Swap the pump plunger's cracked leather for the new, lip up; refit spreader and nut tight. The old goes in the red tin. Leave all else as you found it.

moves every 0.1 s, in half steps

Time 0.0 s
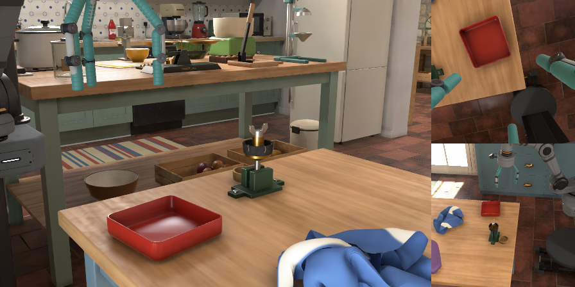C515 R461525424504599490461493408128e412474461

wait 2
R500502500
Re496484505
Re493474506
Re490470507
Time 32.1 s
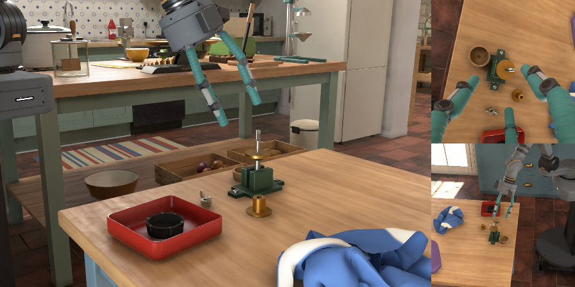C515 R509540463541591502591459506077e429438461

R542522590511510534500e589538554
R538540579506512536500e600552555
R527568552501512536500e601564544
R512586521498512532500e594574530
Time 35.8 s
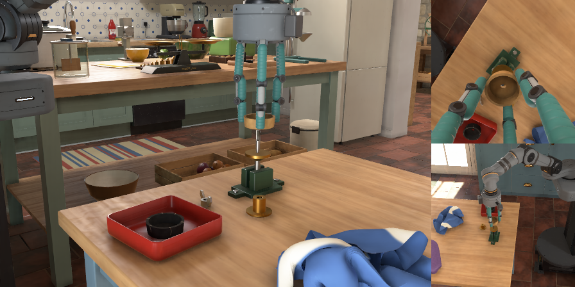C515 R520544460500600500588500547055e462462466

R498504499
R498508499
R500508500
R500508500
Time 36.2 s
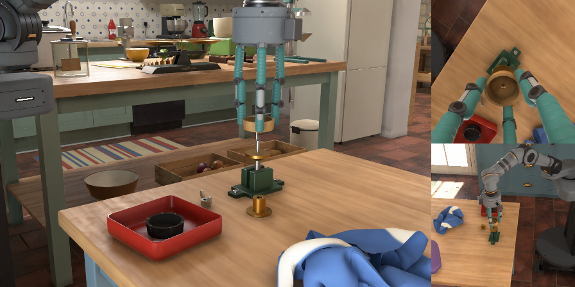C515 R520545460500600500588500547055e462462466

R500508500
R500508500
R500506500
hold
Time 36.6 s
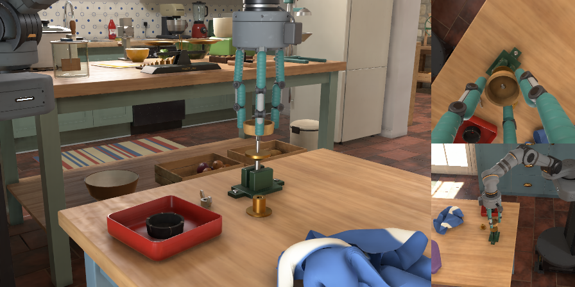C515 R520547460500600500588500547055e462463466

hold
hold
R501518498
R500538500
R500544500
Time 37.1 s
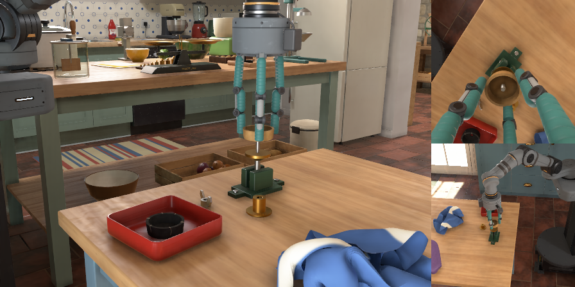C515 R520550460500600500588500547055e463464465

R500536500
R500522500
R500512500500500500510
hold
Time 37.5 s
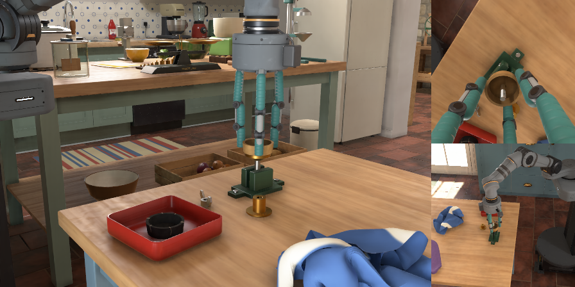C515 R520556460500600500588500547057e464466465

hold
hold
hold
hold
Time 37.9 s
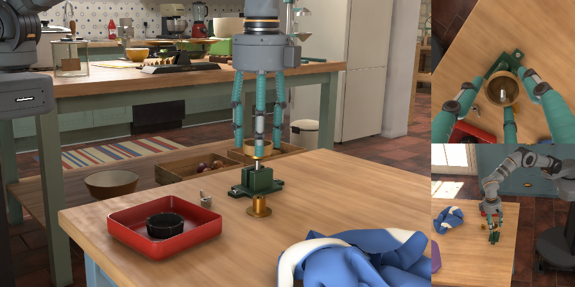C515 R520556460500600500588500547066e464466465

R500478500
R500452496
R500436471
R498438442500498500476
